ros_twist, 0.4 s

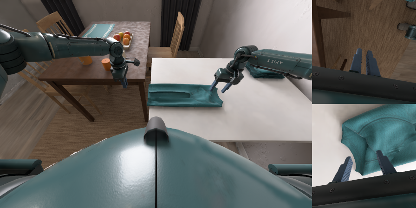R 521 -346 839, 0 9 -100, 11 99 9, 58. L 545 175 852, 0 1 -100, -100 5 0, 12. Base. Head 0 54. Camera 102 0 1284, 58 0 -81, 0 -100 0

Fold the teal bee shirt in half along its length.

right_twist: {linear: {x: -0.004, y: 0.008, z: -0.019}, angular: {x: 0.03, y: -0.03, z: 0.21}}
right_gripper: {position: 0.058}
left_twist: {linear: {x: 0.000, y: 0.000, z: 0.000}, angular: {x: 0.00, y: 0.00, z: 0.00}}
left_gripper: {position: 0.012}
cmd_vel: {linear: {x: 0.000, y: 0.000}, angular: {z: 0.000}}
head: {pan: 0.00, tilt: 0.00}
